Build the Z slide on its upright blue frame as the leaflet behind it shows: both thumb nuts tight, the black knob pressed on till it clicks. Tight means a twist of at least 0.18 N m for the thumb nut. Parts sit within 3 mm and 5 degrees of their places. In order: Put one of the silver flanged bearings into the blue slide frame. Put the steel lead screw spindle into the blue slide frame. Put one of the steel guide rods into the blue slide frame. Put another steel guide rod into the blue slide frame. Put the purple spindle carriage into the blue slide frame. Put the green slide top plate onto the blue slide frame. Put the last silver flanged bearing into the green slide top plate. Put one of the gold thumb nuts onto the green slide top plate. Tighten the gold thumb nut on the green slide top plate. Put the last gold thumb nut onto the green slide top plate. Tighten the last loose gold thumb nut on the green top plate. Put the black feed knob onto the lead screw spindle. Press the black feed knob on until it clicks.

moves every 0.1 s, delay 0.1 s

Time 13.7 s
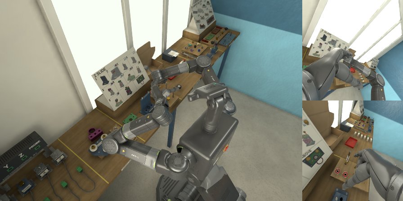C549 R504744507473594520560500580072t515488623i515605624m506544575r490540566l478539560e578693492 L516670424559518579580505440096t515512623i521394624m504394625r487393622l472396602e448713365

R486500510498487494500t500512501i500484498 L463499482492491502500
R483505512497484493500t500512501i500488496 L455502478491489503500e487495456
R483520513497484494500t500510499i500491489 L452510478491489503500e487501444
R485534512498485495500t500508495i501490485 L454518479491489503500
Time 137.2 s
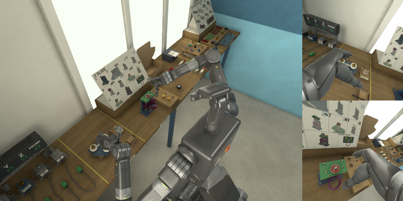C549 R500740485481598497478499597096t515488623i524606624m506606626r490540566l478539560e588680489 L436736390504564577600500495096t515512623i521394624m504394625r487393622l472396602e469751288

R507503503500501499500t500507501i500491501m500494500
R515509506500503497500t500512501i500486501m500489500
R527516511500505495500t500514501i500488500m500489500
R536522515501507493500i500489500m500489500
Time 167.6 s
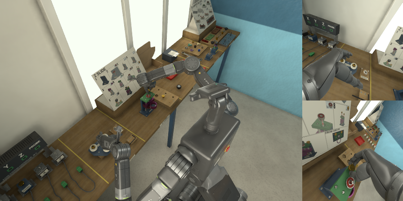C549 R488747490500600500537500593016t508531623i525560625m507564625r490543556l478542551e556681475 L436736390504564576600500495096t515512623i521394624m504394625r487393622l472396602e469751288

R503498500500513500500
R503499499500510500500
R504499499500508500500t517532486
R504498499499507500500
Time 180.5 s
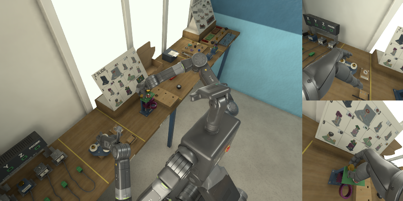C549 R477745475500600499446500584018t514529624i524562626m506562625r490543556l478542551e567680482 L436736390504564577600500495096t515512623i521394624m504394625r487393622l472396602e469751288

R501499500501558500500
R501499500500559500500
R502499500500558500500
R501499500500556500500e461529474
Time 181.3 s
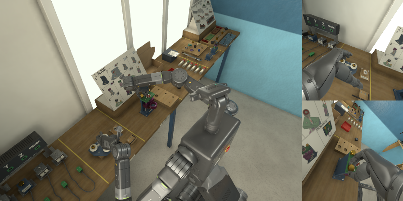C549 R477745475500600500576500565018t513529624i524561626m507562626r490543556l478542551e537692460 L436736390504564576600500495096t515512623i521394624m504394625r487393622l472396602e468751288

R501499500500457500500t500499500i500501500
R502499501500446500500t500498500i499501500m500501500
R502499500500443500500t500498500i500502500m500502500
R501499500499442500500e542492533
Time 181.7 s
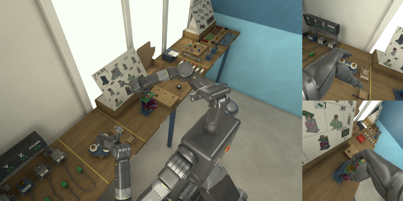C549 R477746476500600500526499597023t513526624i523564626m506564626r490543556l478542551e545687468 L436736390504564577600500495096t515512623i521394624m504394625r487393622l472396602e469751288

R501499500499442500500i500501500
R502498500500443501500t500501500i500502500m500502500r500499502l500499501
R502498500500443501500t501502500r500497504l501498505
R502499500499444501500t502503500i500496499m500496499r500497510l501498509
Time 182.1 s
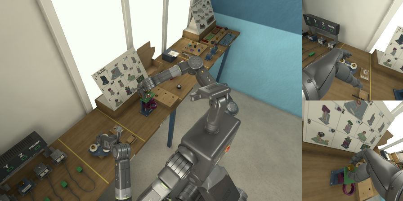C549 R477745475500600500441500580025t513526624i524566626m506567626r490542558l478540552e566686484 L436736390504564577600500495096t515512623i521394624m504394625r487393622l472396602e469751288

R501500500499449500500t502505500i500494499m500494499
R501499501500460501500t501505500i500494500m500494500
R501499500500490501500t500501500i500499500m500499500
R501500499499521500500t500508498i499496499m500497498r500501499l500500499
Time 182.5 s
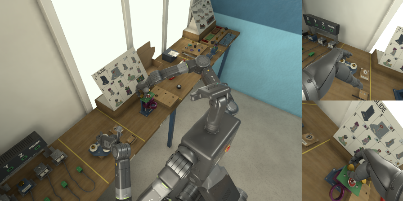C549 R477745476500600500408500540020t515528625i524564626m506563626r490540566l479539560e575691490 L436736391504564576600500495096t515512623i521394624m504394625r487393622l472396602e469751288

R501500499499543499500t501517495i498492497m499493496r500500497l500500497
R501500500500554500500t503521493i498489496m499489495l501500497
R501499500501558500500r500500497e456486472
R501499501501559500500t504521493i498489496m500489496r500500497l501501498
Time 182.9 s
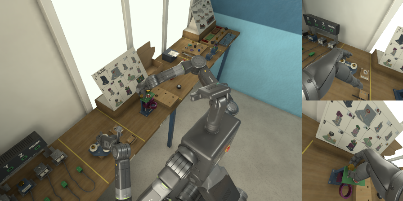C549 R477746475500600500445500583018t514530624i524563625m506563625r490540563l479539557e567688485 L436736390504564577600500495096t515512623i521394624m504394625r487393622l472396602e469751288

R501499501500559500500l501500498
R501498501500559500500i498489497r500500497l500500498
R501499501500559499500l500500498
R501498501501558499500r500501497l500500498
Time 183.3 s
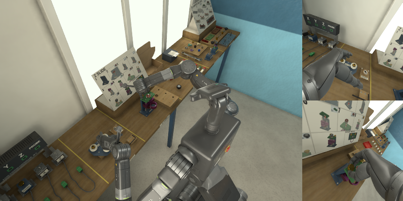C549 R477746475500600500522501598018t513530624i524562625m506562625r490540560l479540555e550687473 L436736390504564577600500495096t515512623i521394624m504394625r487393622l472396602e469751288

R501499501501552500500
R502499500500541500500t504516495i499492497m500492497l500500499e474508470
R502499501500511500500t502505499i500497499m500497499r500500501e491499489
R502498501500481500500t500499500i500501500m500501500r500499501l500500501e512492511
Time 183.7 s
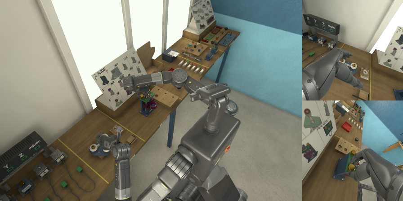C549 R477746475500600500574500567019t513529624i524563625m506563625r490541558l479540553e537692460 L436736390504564577600500495096t515512623i521394624m504394625r487393622l472396602e468751288

R502499501500457500500t500499500i499501500m500501500
R501499501500447500500t500499500i499502500m500502500
R501499500500443500500t499499500i500503500m500503500
R502498499499442500500t500496500i500506500m500506500r500500501l500500501e542492533
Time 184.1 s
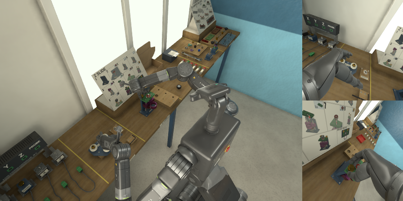C549 R477746476500600501526499596023t514526625i523564625m506564626r490540559l478540554e545687468 L436736390504564576600500495096t515512623i521394624m504394625r487393622l472396602e468751288

R502498499499442500500t500489500i500511500m500511500r500500503l500500503
R502499500499442501500t501490500i500511500m500511500r500500504
R501499500500442501500t501494500i500507500l500500503
R501499500500443501500r500500502
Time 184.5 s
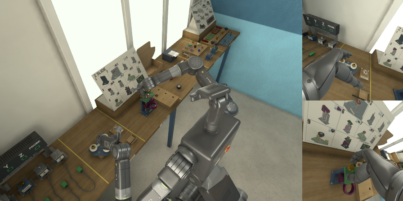C549 R477746475500600500441500581045t514516625i523577626m506577626r490540563l478540557e566687484 L436736390504564577600500495096t515512623i521394624m504394625r487393622l472396602e468751288

R501499501500448501500r500500502l500500502
R501499501499458501500
R501499501499475501500r500501502l501499502
R501499501500490500500
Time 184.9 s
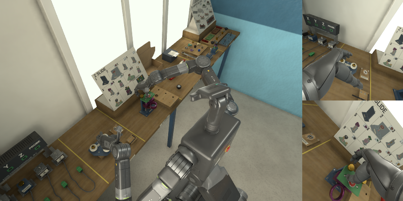C549 R477745475500600500406500535046t515516625i523577626m506578626r490540565l478539559e576693490 L436736390504564577600500495096t515512623i521394624m504394625r487393622l472396602e469751288

R501499500500498500500
hold
hold
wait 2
R503500501
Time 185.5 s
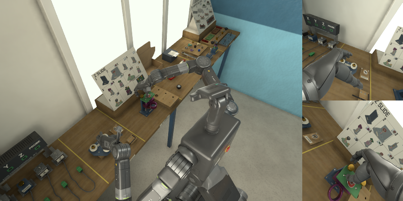C549 R477745475500600500406500533046t515516625i523577626m506578626r491541566l479539560e577693491 L436736390504564577600500495096t515512623i521394624m504394625r487393622l472396602e469751288

hold
hold
hold
R492499503
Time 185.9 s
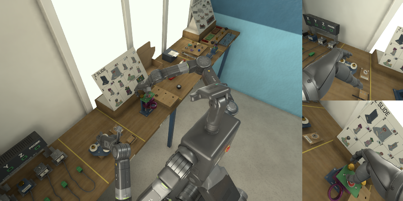C549 R478746475500600500406500533046t515516625i523577626m506578626r491541566l479539560e577693491 L436736390504564577600500495096t515512623i521394624m504394625r487393622l472396602e468751288

R483499504
R481499500
R487499496
R488499496t502506500
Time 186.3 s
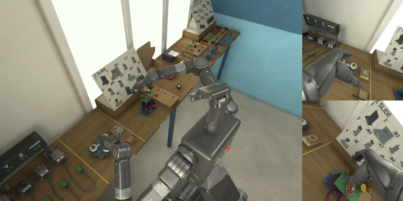C549 R472746476500600500406500533053t513509625i523577626m506578626r491541566l479539560e572694489 L436736390504564576600500495096t515512623i521394624m504394625r487393622l472396602e468751288

R487499500t503510500
R488499507t502513499
R492500513t500515499
R499500516t496514499
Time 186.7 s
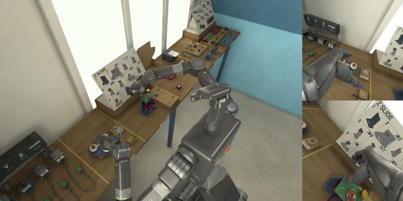C549 R467745476500600500406500533048t522515624i523577626m506578626r491541566l479539560e567694487 L436736390504564577600500495096t515512623i521394624m504394625r487393622l472396602e469751288

R506500517t493510499
R512500514t491503499
R515501508t491497500e511497504
R516501500t492492501
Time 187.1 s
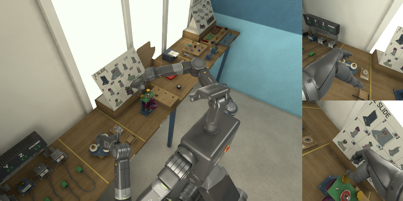C549 R468745480500600500406500533033t517529622i523577626m506578626r491541566l479539560e569695488 L436736390504564576600500495096t515512623i521394624m504394625r487393622l472396602e468751288

R514500493t495488502
R509500488t498485502
R504500485t502484502
R498500485t507486502
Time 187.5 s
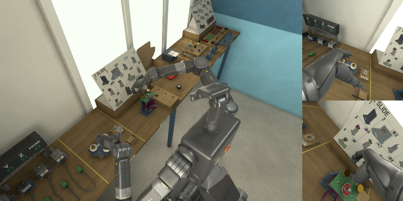C549 R473746478500600500406500533044t505518623i523577626m506578626r491541566l479539560e573693489 L436736391504564576600500495096t515512623i521394624m504394625r487393622l472396602e469751288

R492499488t510491501
R488499494t512498501
R487499500t511505501
R490499507t508511501
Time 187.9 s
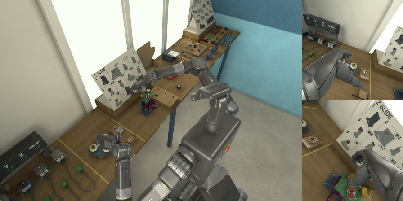C549 R470746475500600500405500533060t514503624i523577626m506578626r491541566l479539560e570693488 L436736390504564577600500495096t515512623i521394624m504394625r487393622l472396602e469751288

R494499513t504514500
R501499515t499515500
R507500515t495514499
R513500513t490510499
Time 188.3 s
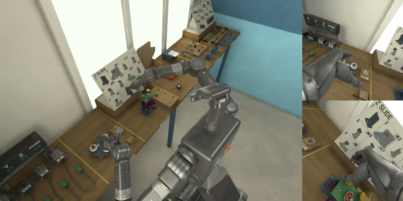C549 R467745478500600500406500533043t528519624i523577626m506578626r491541566l479539560e568694488 L436736390504564577600500495096t515512623i521394624m504394625r487393622l472396602e469751288

R516501509t487503500
R517501502t485496501
R515502495t486488502
R510502488t489481503
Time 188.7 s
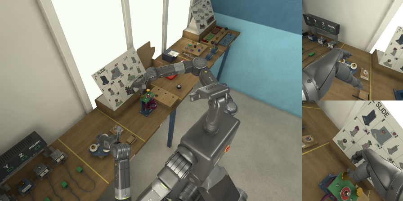C549 R471745480499600500406499533027t517535621i523577626m506578626r491541566l479539560e572694489 L436736391504564576600500495096t515512623i521394624m504394625r487393622l472396602e468751288

R505502485t495476503
R498502485t501473503
R493502487t506473503
R490501492t512479502
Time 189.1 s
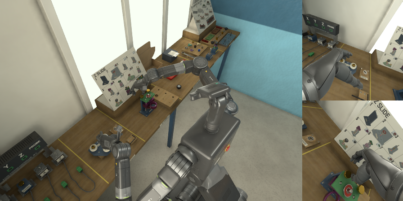C549 R471745477500600500406500533051t498511622i523577626m506578626r491541566l479539560e571693489 L436736391504564576600500495096t515512623i521394624m504394625r487393622l472396602e469751288

R488500498t518491502
R490500507t519502502
R494500510t517510502
R499500513t512517501
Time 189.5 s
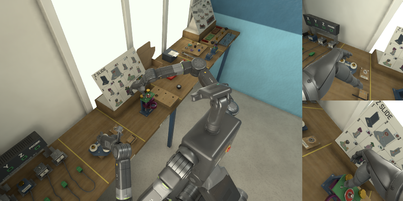C549 R468745477500600500405500533067t517495624i523577626m506578626r491541566l479539560e568694487 L437736390504564577600500495096t515512623i521394624m504394625r487393622l472396602e469751288

R505501513t503521500
R510500510t500523500
R513500506t495525500
R512500501t491524499
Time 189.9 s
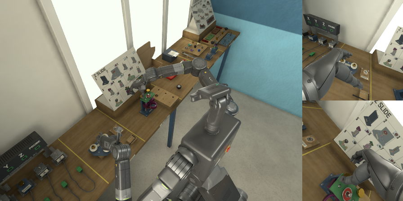C549 R470745479500600500406500533058t532504624i523577626m506578626r491541566l479539560e570695488 L436736390504564577600500495096t515512623i521394624m504394625r487393622l472396602e469751288

R509500497t489522499
R503500495t487518498
R498500494t486515498
R492500496t487512498
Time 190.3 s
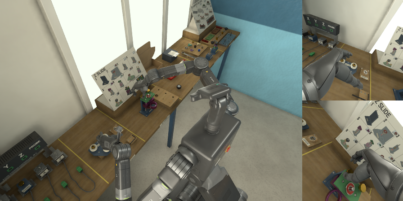C549 R472746475500600500406500533044t524519624i523577626m506578626r491541566l479539560e572694489 L436736390504564577600500495096t515512623i521394624m504394625r487393622l472396602e469751288

R489499499t485511498
R488499505t486510498
R490499511t487507498e491499496
R495499516t488502499
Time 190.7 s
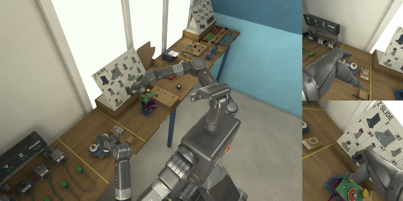C549 R467745475500600500406500533034t513529622i523577626m506578626r491541566l479539560e568694487 L436736390504564577600500495096t515512623i521394624m504394625r487393622l472396602e469751288

R502499516t493497500
R507500511t504490502
R511499507t508489502
R513499501
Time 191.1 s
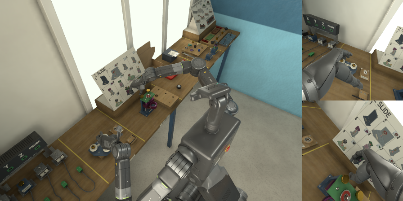C549 R468746480500600500406500533038t509524623i523577626m506578626r491541566l479539560e569694488 L436736391504564576600500495096t515512623i521394624m504394625r487393622l472396602e469751288

R514499497t506491502
R512499490t506489502
R508499486t507488502
R501499483t509490501
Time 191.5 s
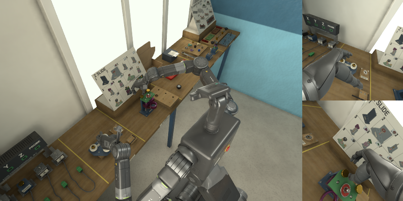C549 R472746480500600500406500533044t510519624i523577626m506578626r491541566l479539560e573694490 L436736391504564576600500495096t515512623i521394624m504394625r487393622l472396602e469751288

R495499485t510495500
R490499490t509500500
R488499496t505504500
R492499500t502506500
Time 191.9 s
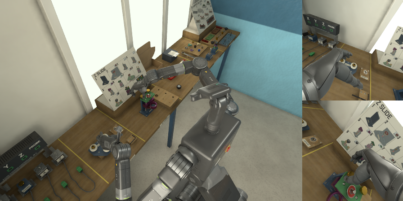C549 R469746475500600500406500533053t520509625i523577626m506578626r491541566l479539560e569693488 L436736390504564577600500495096t515512623i521394624m504394625r487393622l472396602e469751288

Rt499506500
Rt498506500
Rt496505500
Rt495505499
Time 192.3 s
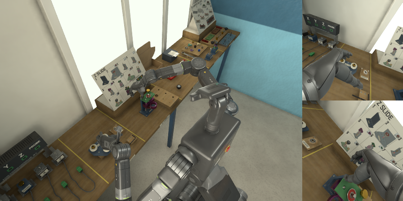C549 R469746475500600500406500533049t521514625i523577626m506578626r491541566l479539560e569693488 L436736390504564577600500495096t515512623i521394624m504394625r487393622l472396602e469751288

R499499503t494505499
R496499508t493505499
R496499512t493505499
R500499516t492505499
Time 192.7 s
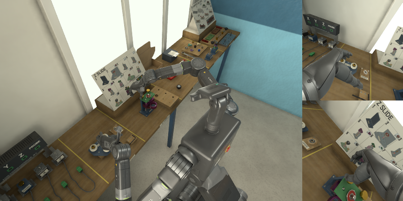C549 R467746476500600500406500533046t521516624i523577626m506578626r491541566l479539560e568694487 L436736390504564577600500495096t515512623i521394624m504394625r487393622l472396602e469751288

R506499516t489504499
R512499514t487500500
R516500507t489494500
R516501499t493491501
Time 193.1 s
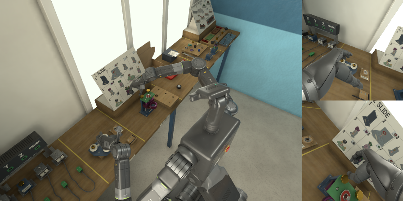C549 R469745481500600500406500533037t512525623i523577626m506578626r491541566l479539560e570694488 L436736391504564576600500495096t515512623i521394624m504394625r487393622l472396602e469751288

R512500491t498491501
R507499487t501493501
R508499488t504496501
R514500489t507498501
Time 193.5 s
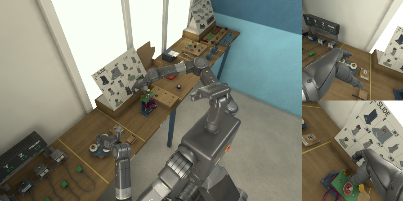C549 R474746477500600500406500533049t507514624i523577626m506578626r491541566l479539560e574694490 L436736390504564577600500495096t515512623i521394624m504394625r487393622l472396602e469751288

R516500492t508500501
R511499497t505502500
hold
Rt501502500
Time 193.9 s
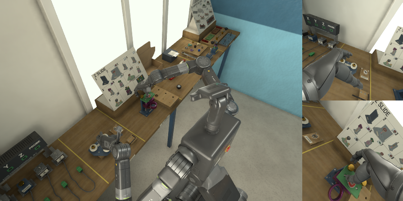C549 R477746475500600500406500533047t515515625i523577626m506578626r491541566l479539560e577693491 L436736390504564577600500495096t515512623i521394624m504394625r487393622l472396602e469751288

R501499500t500505500i500495500m500495500
Rt500505500
Rt500505500i500495500m500494500
Rt500505500i500495500m500494500
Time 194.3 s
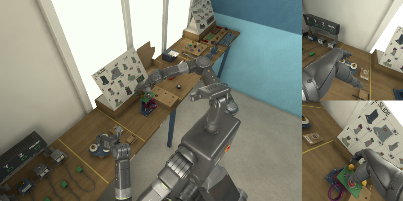C549 R477746475500600500406500533038t515520625i523572626m506573626r491541566l479539560e577693491 L436736390504564577600500495096t515512623i521394624m504394625r487393622l472396602e469751288

Rt500504500i500495500m500494500
Rt500505500i500494500m500494500
Rt500505500i500494500m500494500
Rt500505500i500494500m500494500
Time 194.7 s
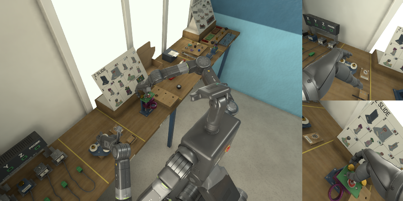C549 R477746475500600500406500533025t515525625i523565626m506565626r491541566l479539560e577693491 L436736390504564577600500495096t515512623i521394624m504394625r487393622l472396602e469751288

Rt500505500i500494500m500499500
Rt500505499i500499499m500500499
Rt500505498i500497498m500496498
Rt501513496i499493498m500491497r499500498l500500498
Rt502520494i498488497m500488496r499500497l501500497
Rt502520493m499488495
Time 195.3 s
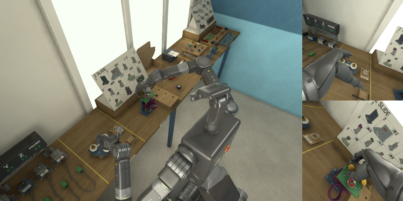C549 R477746475500600500406500533020t515529624i524563625m506564625r490541565l479539559e577693491 L436736390504564577600500495096t515512623i521394624m504394625r487393622l472396602e469751288

Rt502521493i498489496r500500497l501501497
Rr500500497
Rl500500498
Rm500489496r500501497l500500498
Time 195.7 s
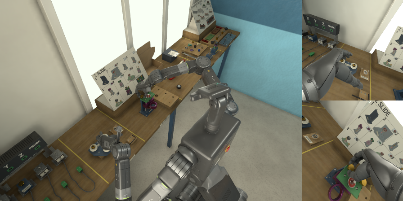C549 R477746475500600500406500533018t515529624i524562625m505562625r490540561l479540555e577693491 L436736390504564577600500495096t515512623i521394624m504394625r487393622l472396602e469751288

hold
Rr500501497l500501498
hold
hold
Rr500501498l500501498
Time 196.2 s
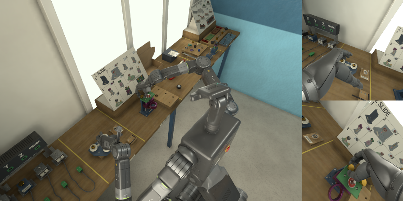C549 R477746475500600500406500533018t515529624i524562625m505562625r490541557l478540553e577693491 L436736390504564577600500495096t515512623i521394624m504394625r487393622l472396602e469751288

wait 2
R502498500500516500500e493491495
R502498500500532500500
R502498500500546500500
R502499500500553500500
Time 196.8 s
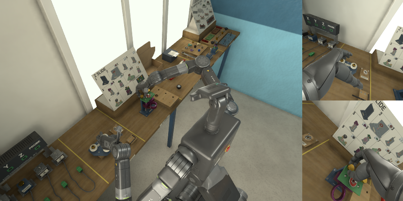C549 R477746475500600500414500551018t515530624i524562625m506563626r490542556l478541551e574691489 L436736390504564576600500495096t515512623i521394624m504394625r487393622l472396602e469751288

R502498500500557500500e456485472
R502498500500558500500
R502498500500559500500
R503498500500556499500
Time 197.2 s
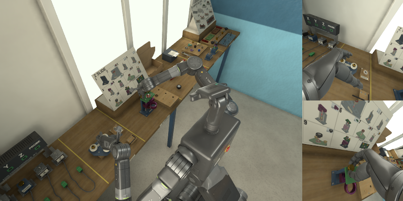C549 R477746475500600500473500596018t512530624i524562625m506563626r490542556l478541551e558686479 L436736390504564576600500495096t515512623i521394624m504394625r487393622l472396602e469751288

R503499500500483500500t509520494m500487494r500501500
hold
Rt512520494
Rt504521493i497488496m500491496
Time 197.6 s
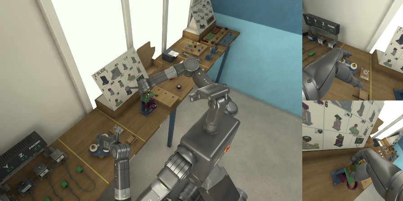C549 R478746475499600500480500598018t515529624i524563625m506561625r490543556l478541551e557686478 L436736390504564577600500495096t515512623i521394624m504394625r487393622l472396602e468751288

hold
Rt502513497i499492498m500494498
Rt501502500i501499500m500498500
Rt501499500i501501500m500500499
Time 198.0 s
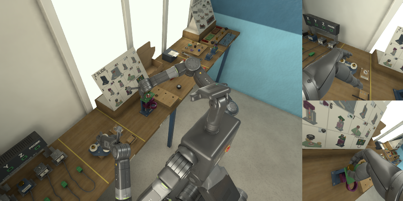C549 R478746475500600500479500598019t516529624i524563625m506562626r490543556l478541551e557686478 L436736390504564577600500495096t515512623i521394624m504394625r487393622l472396602e469751288

Rt501499500i500502500m500501499
Rt501498500i500502500m500502499
Rt501498500i500503500m500502500
Rt501496500i500503500m500503500
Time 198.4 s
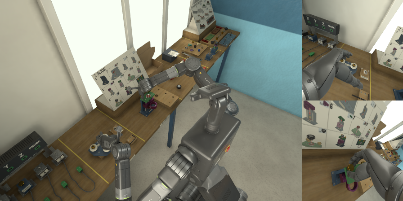C549 R477746475500600500478500598023t516527625i525565626m506564625r490543556l478541551e557686478 L436736390504564577600500495096t515512623i521394624m504394625r487393622l472396602e469751288

Rt500498500m500503500
hold
Rm500502500r500499502l500499501
Rt499500500i499501500r500499504l500499503
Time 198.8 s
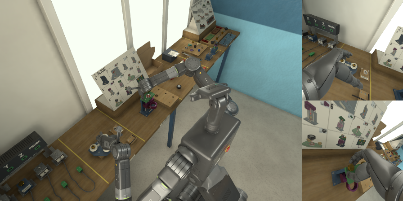C549 R477746475499600500478500598029t517524625i525568626m506568625r490543556l478541551e557686478 L436736390504564577600500495096t515512623i521394624m504394625r487393622l472396602e469751288

Rr500497505l501497504
Rr500499506l501499505
hold
Rr500500504l500500502
